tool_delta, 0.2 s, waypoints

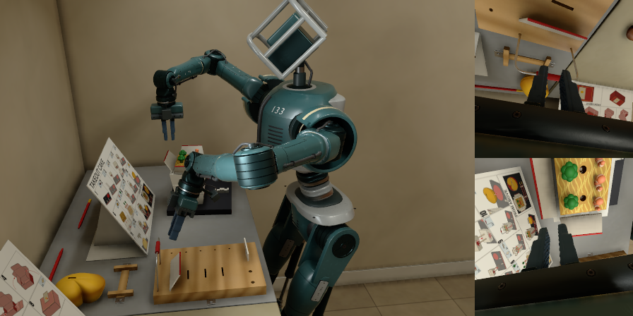R -257 546 1530, 0 100 0, 99 0 10, 14. L -193 673 1080, -37 90 -25, 27 -15 -95, 18. Base. Camera 836, -1 38 92, 100 2 0

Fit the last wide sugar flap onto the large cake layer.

R500500500 L514498500497495535500 B500500500
